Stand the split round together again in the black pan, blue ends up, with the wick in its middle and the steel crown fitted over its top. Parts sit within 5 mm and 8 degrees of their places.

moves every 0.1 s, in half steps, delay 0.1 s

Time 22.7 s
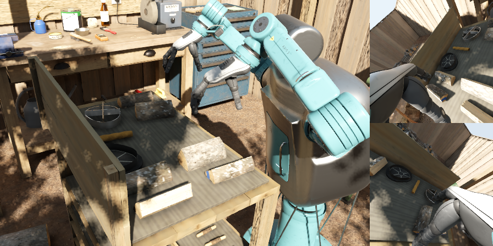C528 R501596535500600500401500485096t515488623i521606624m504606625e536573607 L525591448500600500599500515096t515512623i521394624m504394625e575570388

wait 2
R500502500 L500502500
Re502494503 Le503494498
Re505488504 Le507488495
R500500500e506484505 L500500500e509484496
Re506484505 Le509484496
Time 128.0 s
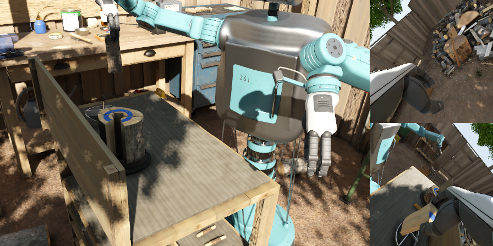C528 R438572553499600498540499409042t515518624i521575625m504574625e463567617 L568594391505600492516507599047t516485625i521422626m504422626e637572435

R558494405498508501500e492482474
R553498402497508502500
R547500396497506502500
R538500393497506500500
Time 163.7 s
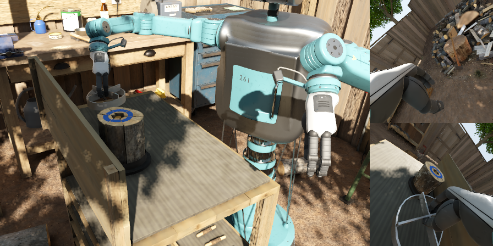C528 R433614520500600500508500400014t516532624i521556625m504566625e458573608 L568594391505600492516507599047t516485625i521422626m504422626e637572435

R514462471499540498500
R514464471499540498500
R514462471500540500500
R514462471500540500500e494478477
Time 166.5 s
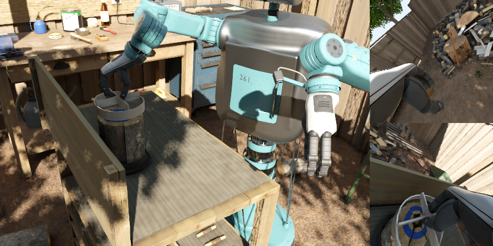C528 R454599471500600501403500523013t515532623i521556625m504566624e473552538 L568594391505600492516507599047t516485625i521422626m504422626e637572435

Re498500501
hold
hold
R500500500498500501500
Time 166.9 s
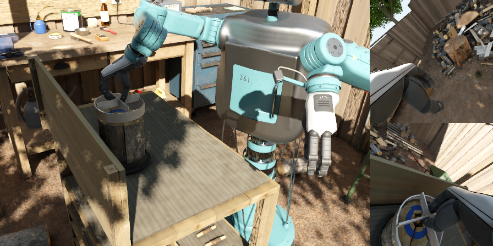C528 R454599471500600500403500523013t515533623i521556625m504566624e473552538 L568594391505600492516507599047t516485625i521422626m504422626e637572435

R502504499497502502500
R503510500
R501514502498500501500
R501518502
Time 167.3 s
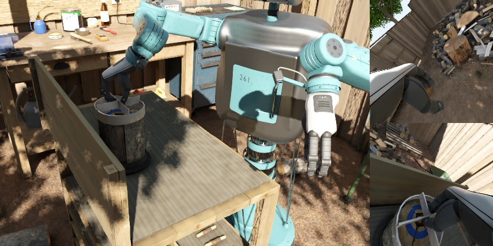C528 R454601471499600499403499523013t515532623i521556625m504566624e473553539 L568594391505600492516507599047t516485625i521422626m504422626e637572435

R500522500
R500522500
R500520500
R501514502
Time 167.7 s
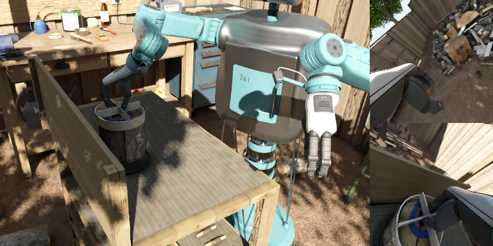C528 R454606471499600499403499523013t515532623i521556625m504566624e472556539 L568594391505600492516507599047t516485625i521422626m504422626e637572435

R501508502
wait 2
R500502500t500510497i500494498m500496499
Rt500499500i500499500m500499500
Ri500501500m500501500
Rt500499500i500502500m500502500
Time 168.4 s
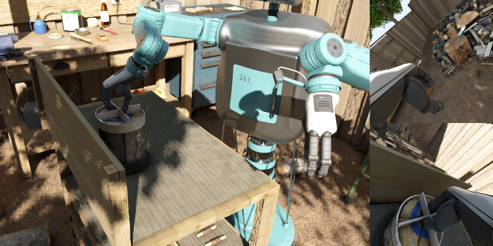C528 R454608471499600499403499523016t515531624i521557625m504567625e471557539 L568594391505600492516507599047t516485625i521422626m504422626e637572435

Rt500499500i500502500m500503500
Rt500498500i500503500m500503500
Rt500494500i500511500m500506500
Rt500493500i500512500
Rt500496501i500508501m500502501
Rm500498501
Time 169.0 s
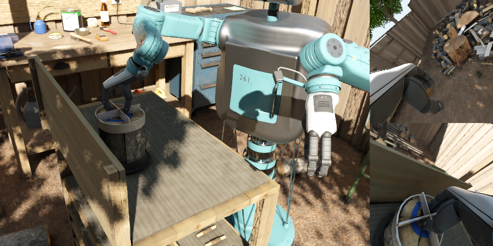C528 R454608471499600499403499523030t515525624i521567625m504573625e471557539 L568594391505600492516507599047t516485625i521422626m504422626e637572435

Rm500496500
hold
Rm500498500
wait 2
R500474500
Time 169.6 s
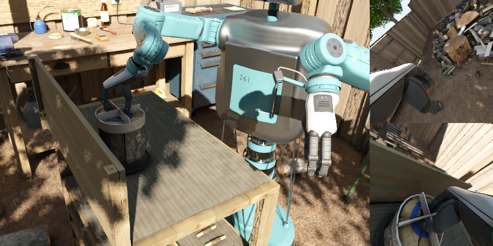C528 R454608471499600499403499523031t515524625i521570626m504570625e471557539 L568594391505600492516507599047t516485625i521422626m504422626e637572435

R501446502t500498500i500502500m500502500e507470503
R510426518t500492500i500508500m500508500e507446517
R518426539t500487500i500513500m500513500e504428537
R527446567e495424559
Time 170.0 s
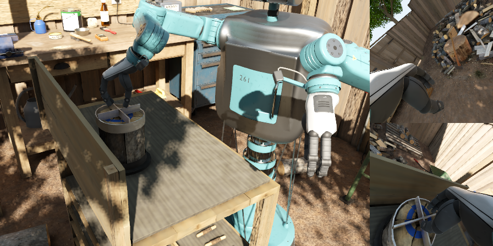C528 R455599473499600499403499523036t515522625i521572626m504573625e472551540 L568594391505600492516507599047t516485625i521422626m504422626e637572435

R535474588e487436575
R540494599e484450582
R541496601e487458580
R543496599e489468578
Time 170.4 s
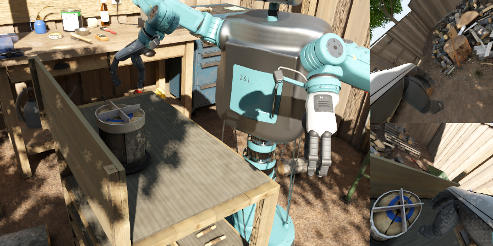C528 R462592489498600498403499523056t515511625i521583626m504583625e470538555 L568594391505600492516507599047t516485625i521422626m504422626e637572435

R543496599e497468576
R540498596e500472573
R540498592
R532498578
